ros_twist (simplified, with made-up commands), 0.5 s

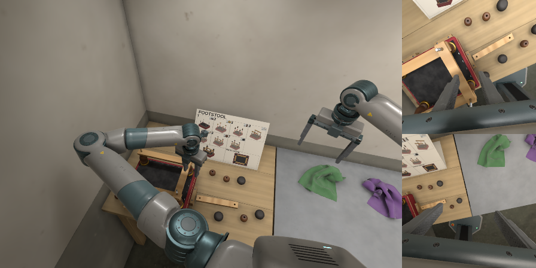R 603 31 516, 0 0 -100, 0 -100 0, 128. L 372 445 274, 0 0 -100, 5 -100 0, 48. Base. Camera -55 121 1176, 54 35 -76, 57 -82 3

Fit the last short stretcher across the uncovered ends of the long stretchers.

right_twist: {linear: {x: 0.000, y: 0.000, z: 0.000}, angular: {x: 0.00, y: 0.00, z: 0.00}}
right_gripper: {position: 0.128}
left_twist: {linear: {x: 0.041, y: -0.089, z: -0.142}, angular: {x: 0.01, y: 0.00, z: -0.72}}
left_gripper: {position: 0.048}
cmd_vel: {linear: {x: 0.000, y: 0.000}, angular: {z: 0.000}}
